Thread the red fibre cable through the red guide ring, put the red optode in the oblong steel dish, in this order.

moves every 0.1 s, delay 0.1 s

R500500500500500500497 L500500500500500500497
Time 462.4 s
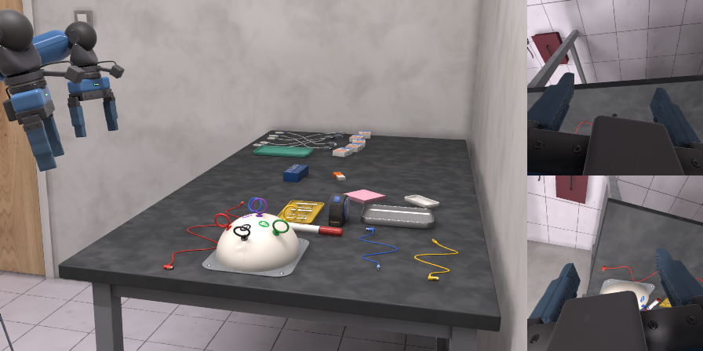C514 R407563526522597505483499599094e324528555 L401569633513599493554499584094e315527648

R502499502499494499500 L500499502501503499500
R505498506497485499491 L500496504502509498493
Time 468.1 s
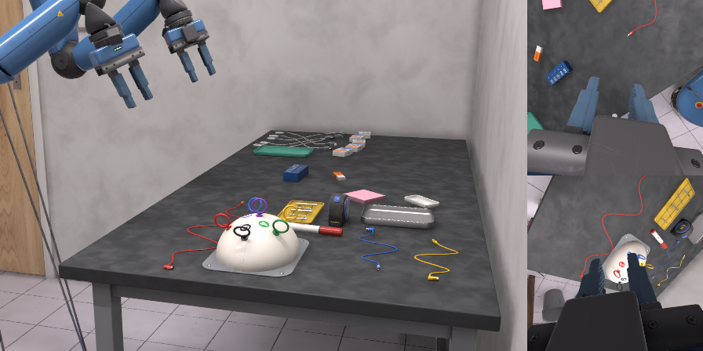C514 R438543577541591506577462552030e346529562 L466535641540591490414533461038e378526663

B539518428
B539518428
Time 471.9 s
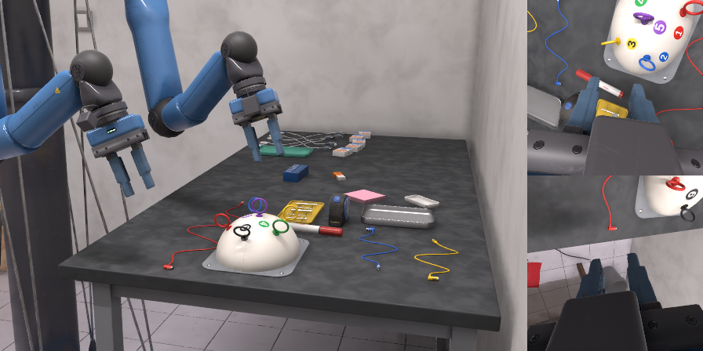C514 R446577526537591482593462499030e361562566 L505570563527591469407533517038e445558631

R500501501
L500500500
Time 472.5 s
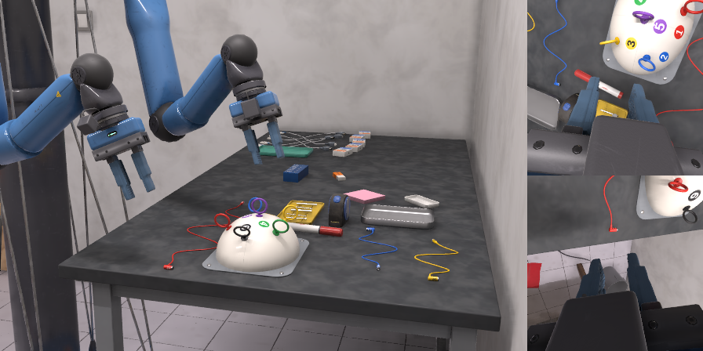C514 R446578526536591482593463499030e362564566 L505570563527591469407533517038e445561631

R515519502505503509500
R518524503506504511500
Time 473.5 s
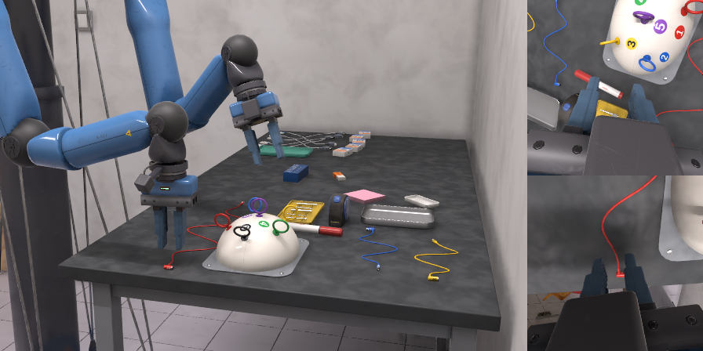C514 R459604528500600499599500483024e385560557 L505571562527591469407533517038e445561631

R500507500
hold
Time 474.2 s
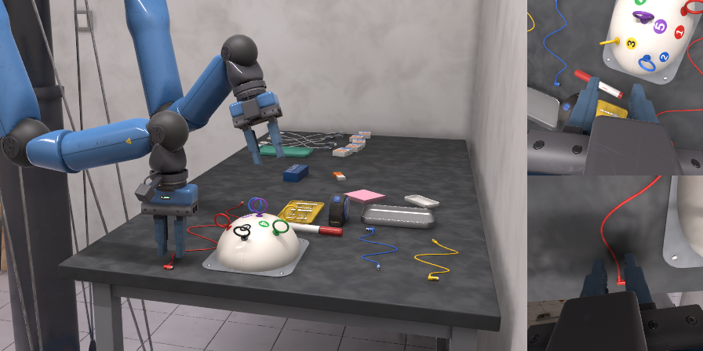C514 R459608528500600500599500483024e385560557 L505571563527591469407533517038e445561631

R500504500
R500504501
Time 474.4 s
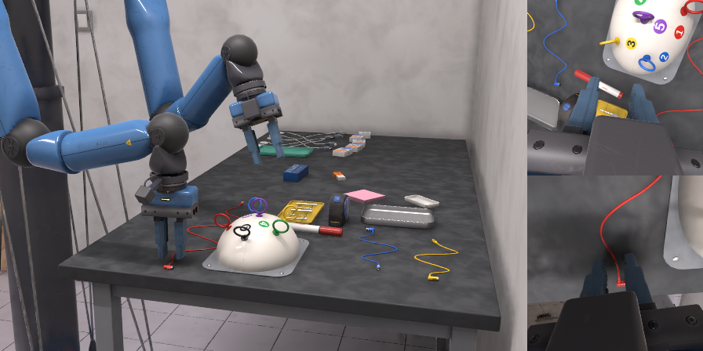C514 R459609528500600500599500483024e385560557 L505571563527591469407533517038e445561631

R500504501
R500504500
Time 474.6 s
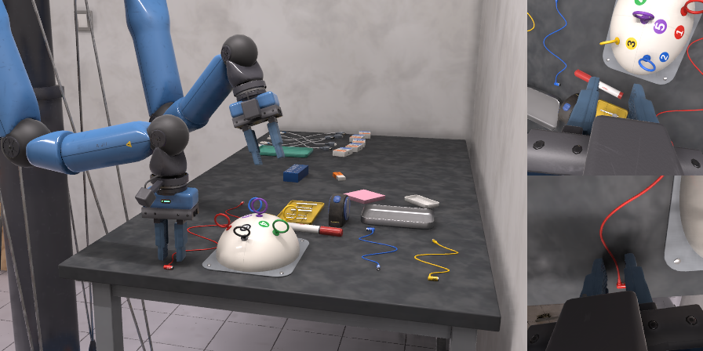C514 R459610528500600500599500483024e385560557 L505571563527591469407533517038e445561631

R500504500
R500504500
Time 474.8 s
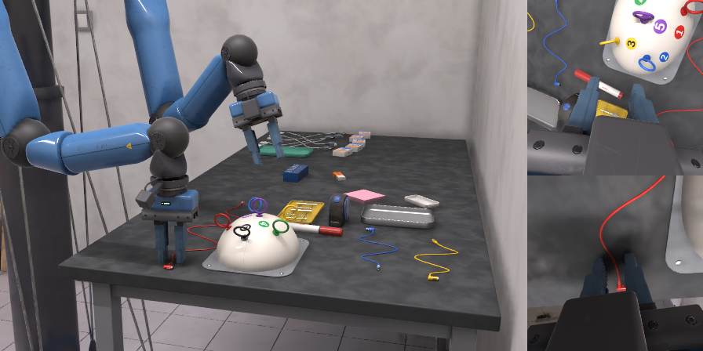C514 R459611528500600500599500483024e385560557 L505571563527591469407533517038e445561631

R500504500
R500504500
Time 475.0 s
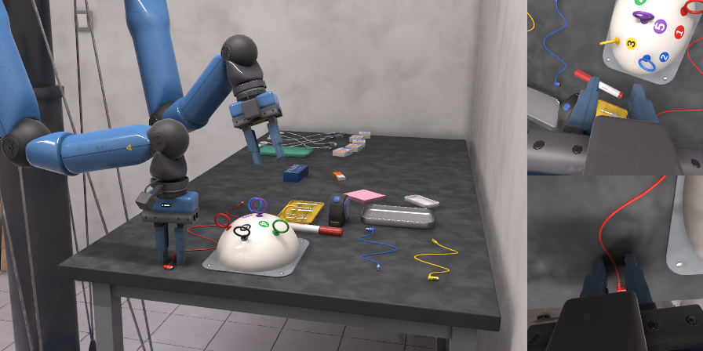C514 R459612528500600500599500483024e385560557 L505570563527591469407533517038e445561631

R500500500
hold
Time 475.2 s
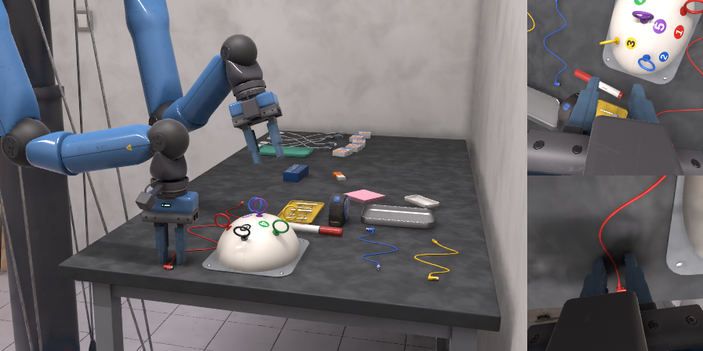C514 R459612528500600500599500483024e385560557 L505570563527591469407533517038e445561631

R500500500
hold
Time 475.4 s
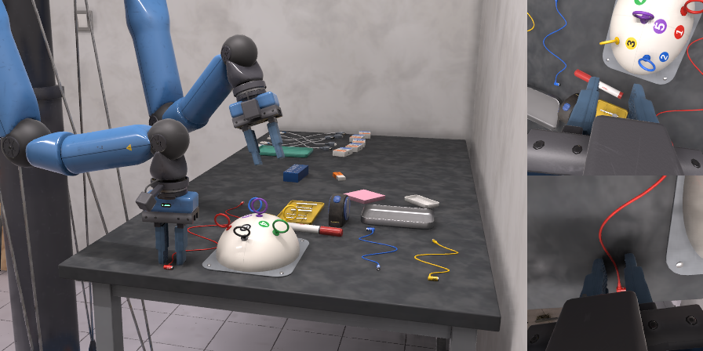C514 R459612528500600500599500483024e385560557 L505571563527591469407533517038e445561631

hold
hold
R500500500500500500476
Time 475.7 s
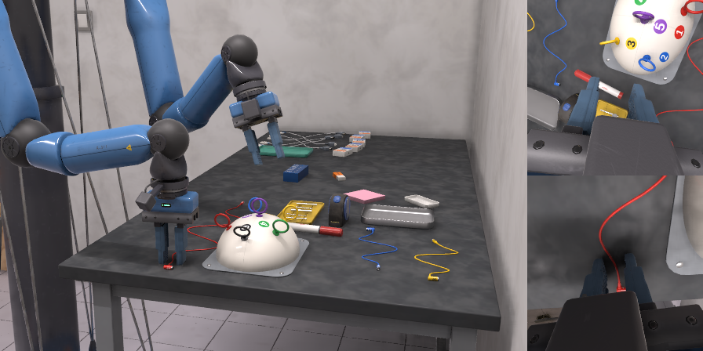C514 R459612528500600500599500483024e385560557 L505571563527591469407533517038e445561631

hold
hold
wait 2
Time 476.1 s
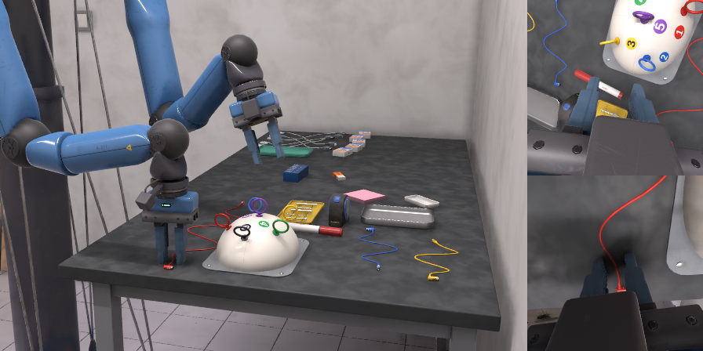C514 R459612528500600500599500483024e385560557 L505571563527591469407533517038e445561631

hold
hold
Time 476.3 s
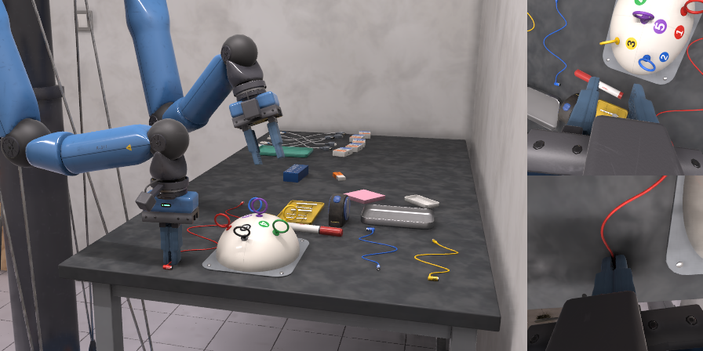C514 R459612528500600500599500483001e385560557 L505571563527591469407533517038e445561631

hold
R500498500
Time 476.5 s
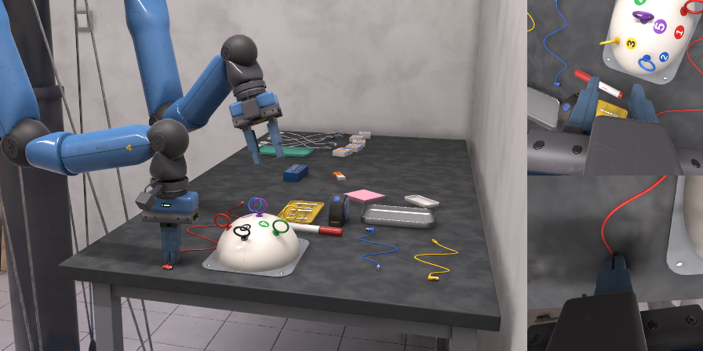C514 R459612528500600500599500483001e385560557 L505571563527591469407533517038e445561631

R500494500
R500486500499500498500
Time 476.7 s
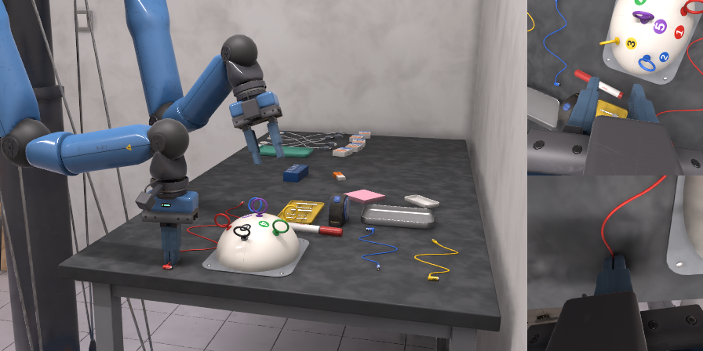C514 R459612528500600500599500483001e385560557 L505571563527591469407533517038e445561631

R501476500498500495500
R502468500497500493500
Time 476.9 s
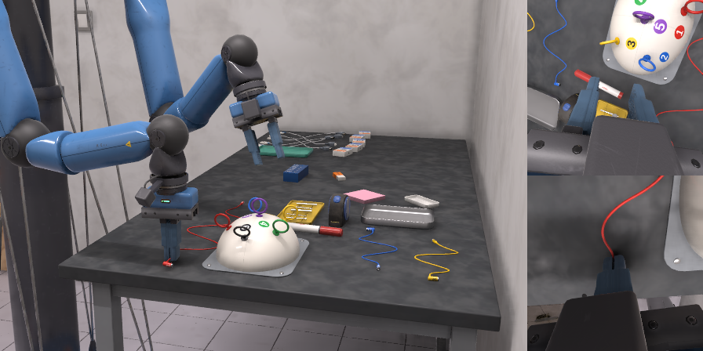C514 R459609528501600499598498483001e384560558 L505571562527591469407533517038e445561631

R502462499497500491500
R502462499497500491500
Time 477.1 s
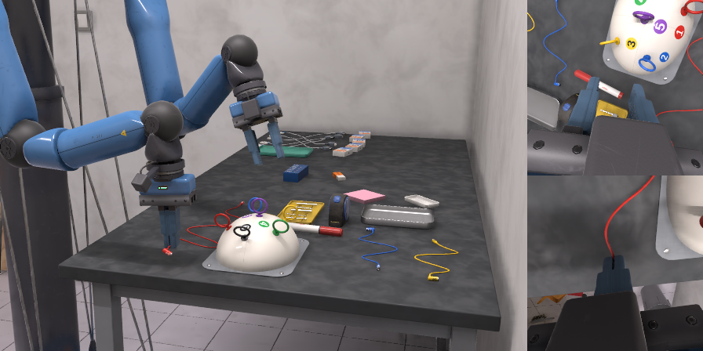C514 R459602528507600497598493483001e383561558 L505571563527591469407533517038e445561631

R502465499497500492500
R502475499498500494500
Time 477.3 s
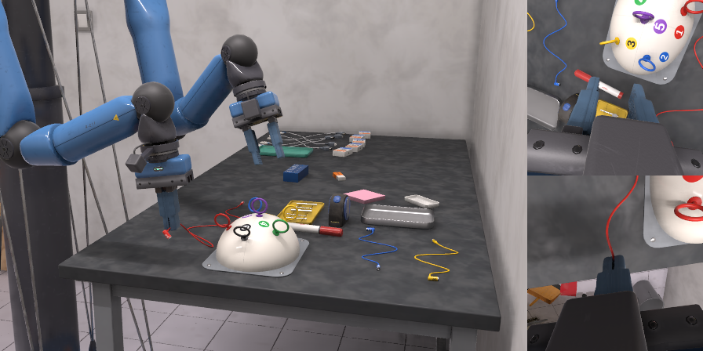C514 R460593528514599495597485483001e381561559 L505571563527591469407533517038e445561631

R501489500
hold
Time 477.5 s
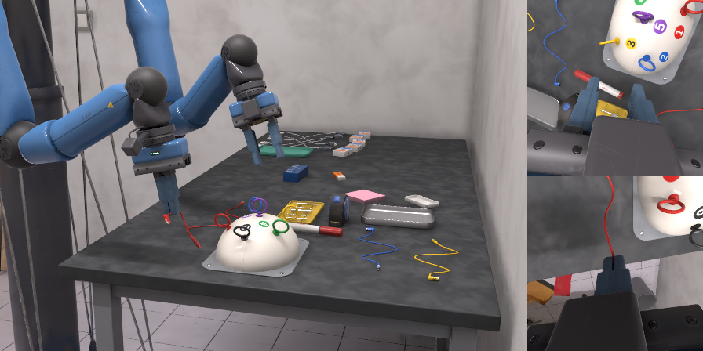C514 R460587528519598493597480483001e381561559 L505571563527591469407533517038e445561631

hold
hold
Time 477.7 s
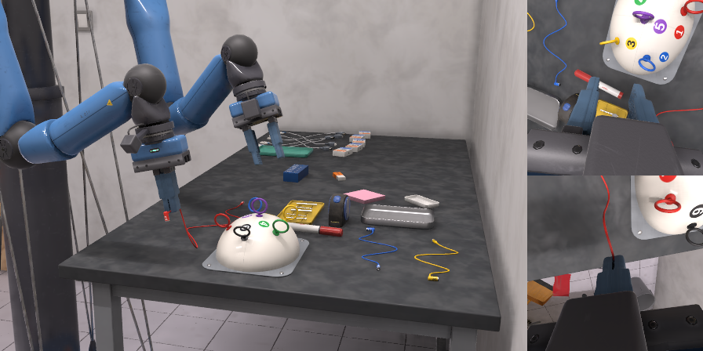C514 R460586528519598493597480483001e381561559 L505571563527591469407533517038e445561631

hold
hold
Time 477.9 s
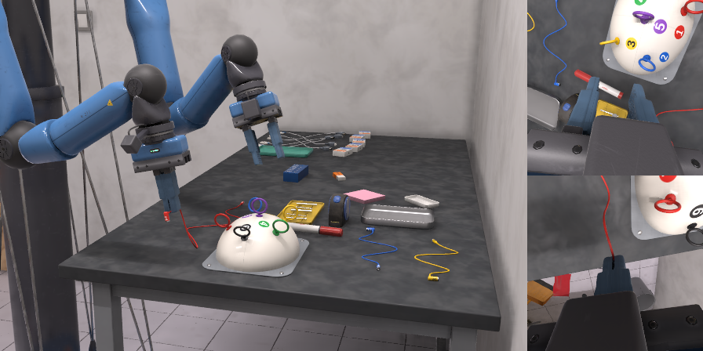C514 R460586528519598493597480483001e381561559 L505571563527591469407533517038e445561631

hold
hold
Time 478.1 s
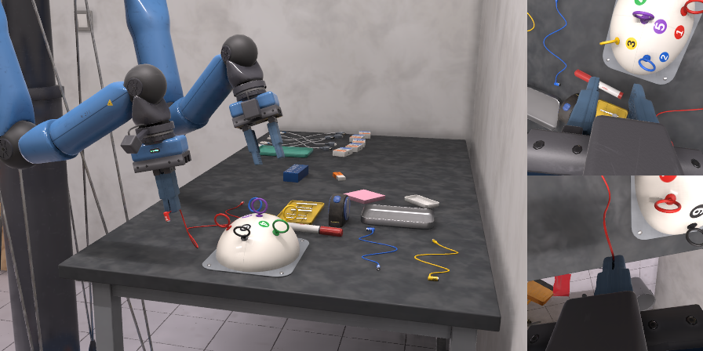C514 R460586528519598493597480483001e381561559 L505571563527591469407533517038e445561631

hold
R500498499501505499500
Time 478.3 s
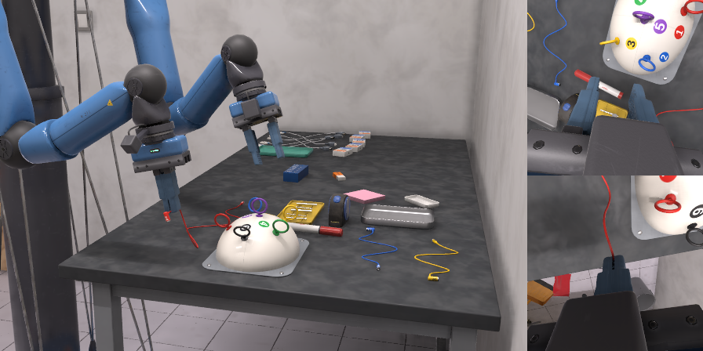C514 R460586528519598493597480483001e381561559 L505571563527591469407533517038e445561631

R500497498503510498500
R499495497506515497500
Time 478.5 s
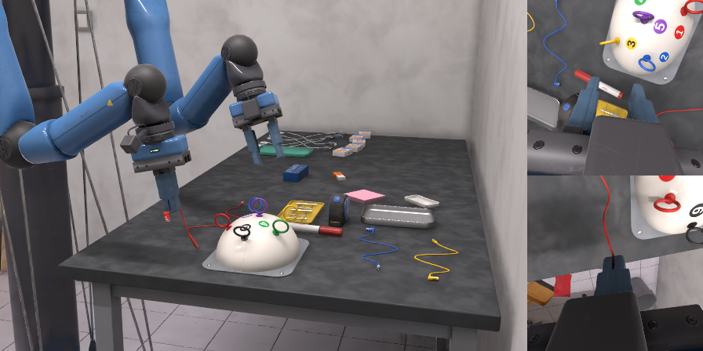C514 R460586527520598493596479480001e381561559 L505571563527591469407533517038e445561631

R499494496507520496500
R500493495507522496500
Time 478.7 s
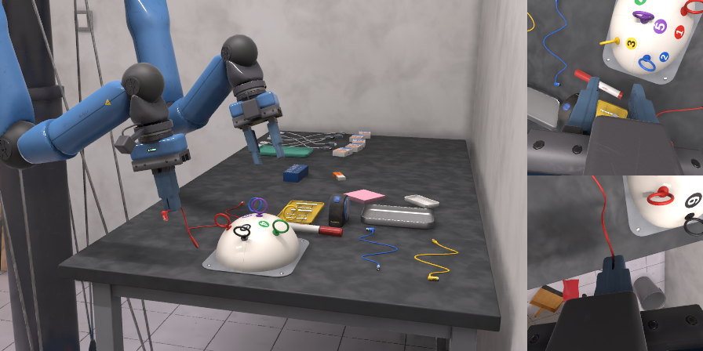C514 R460586527521598494594479473001e381561558 L505571563527591469407533517038e445561631

R500493495508523496500
R500494495508523495500
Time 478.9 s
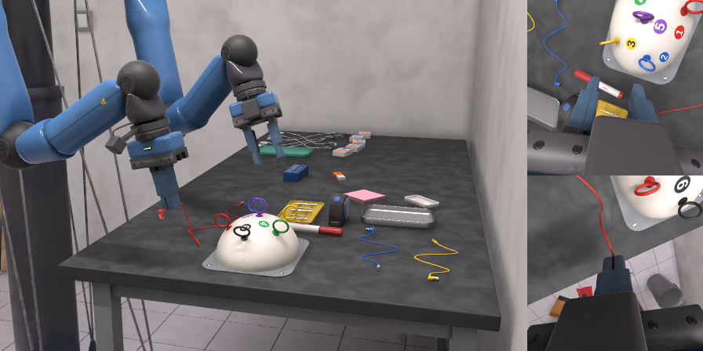C514 R460584526523597496585478453001e381561558 L505571563527591469407533517038e445561631

R500494495507522495500
R502495494507522496500
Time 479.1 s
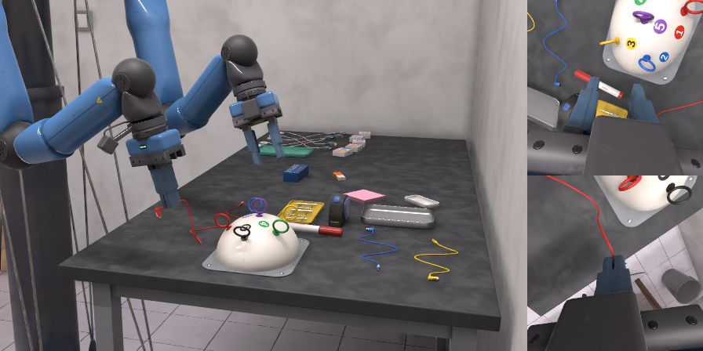C514 R460582525527596498574478437001e380561557 L505571563527591469407533517038e445561631

R503497494507523497500
R504499494507523497500
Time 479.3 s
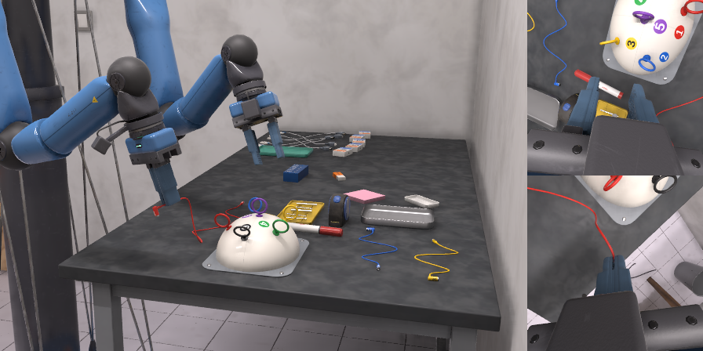C514 R460581523529596498562480424001e380561557 L505571563527591469407533517038e445561631

R506500494507523497500
R507501495508523497500
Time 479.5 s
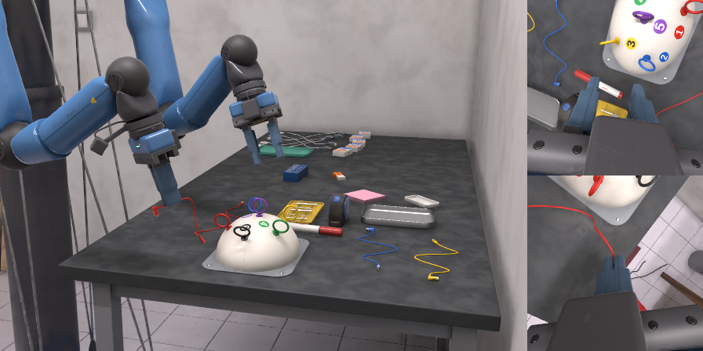C514 R461581522531595498547483413001e380561557 L505571563527591469407533517038e445561631

R506503497509522497500
R506504497510522498500
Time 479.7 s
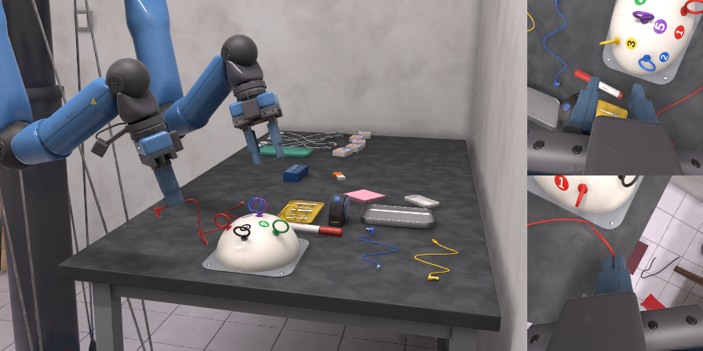C514 R462581521533594498534486407001e380561556 L505571563527591469407533517038e445561631

R506504497511522499500
R507504498511522499500
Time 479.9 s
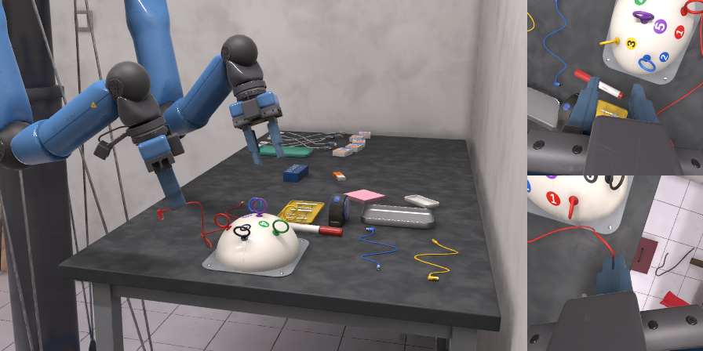C514 R464582520535594500514495401001e380561556 L505571563527591469407533517038e445561631

R507504498510522499500
R506504498510522499500
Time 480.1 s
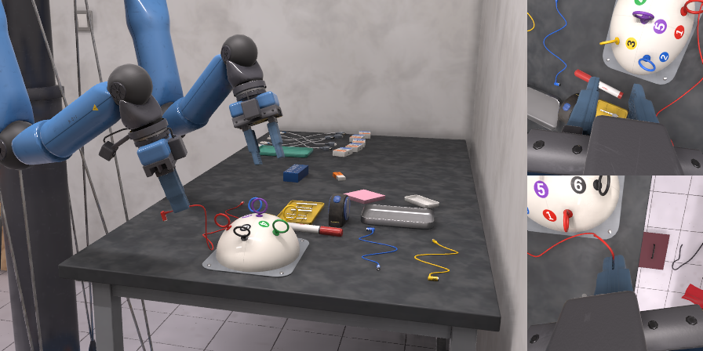C514 R465583520535594501501501400001e381561555 L505571563527591469407533517038e445561631

R506505499511521499500
R506505499511521499500
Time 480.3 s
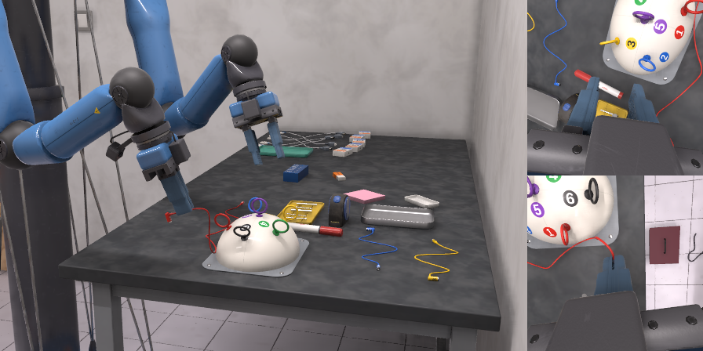C514 R467584519536593502484509402001e382560554 L505571563527591469407533517038e445561631

R506505499511522499500
R506505500511522499500
